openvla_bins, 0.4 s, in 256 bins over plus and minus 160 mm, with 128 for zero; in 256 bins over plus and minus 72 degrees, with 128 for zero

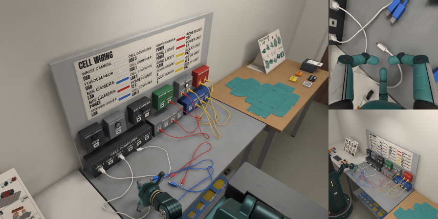R -93 388 1031, -35 39 85, 50 85 -18, 24, tips 0 -20 136, 18 10 137, -18 10 136. Base. Camera 976, 1 -79 -61

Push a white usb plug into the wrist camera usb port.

127 130 153 126 128 126 41 128 128 128 128 128 128 128 128 128 128 128 128
